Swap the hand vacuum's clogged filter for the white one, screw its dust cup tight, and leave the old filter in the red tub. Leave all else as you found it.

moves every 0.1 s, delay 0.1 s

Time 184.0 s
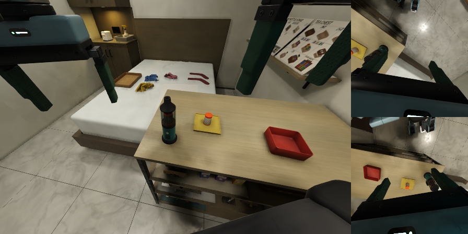C542 R536519290500600500402500479110e607496285 L453534298500600501402500479110e393496255

hold
B502499495
B506497483
B512495467
B517492452
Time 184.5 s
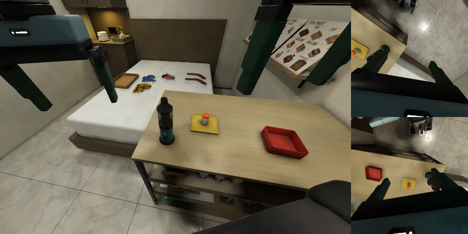C542 R536519290500600500402500479110e607496285 L453533298500600501402500479110e393496255

B521490440
B524488433
B524488432
B523489435
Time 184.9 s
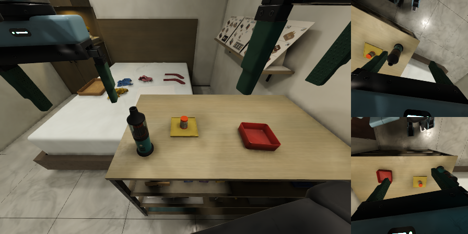C542 R536519290500600500402500479110e604496286 L453534298500600501402500479110e391496250

B520490443
B516492455
B510495469
B504498486
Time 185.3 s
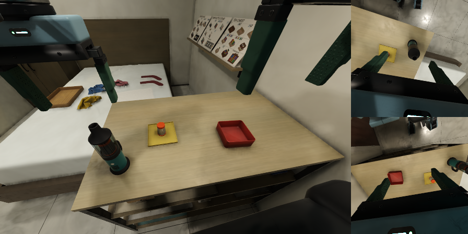C542 R536519290500600500402500479110e605496285 L453534298500600500402500479110e392496252

hold
hold
hold
hold
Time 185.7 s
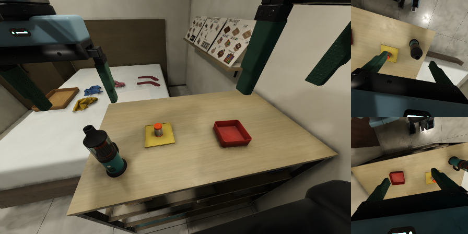C542 R536519290500600500402500479110e607496285 L453534298500600501402500479110e393496255

R496505501498502501500 L497506503500503500496
R490510501496505503500 L492512504500507500486
R482517502492508505500 L485521506499512500500
R477523504490511506497 L480527509500515500491
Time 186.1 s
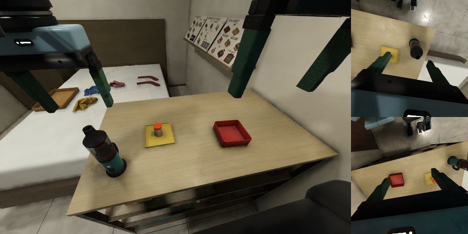C542 R532523290495600494401495486110e606498287 L450539300500600500401500489096e389500256

R474525505489512507500 L478530511500516500500
R474525504488513508500e495519517 L480528510500516500497
R474525504488513508500e496521517 L485521507500513500500
R474525504489513508497 L491513504500510500500
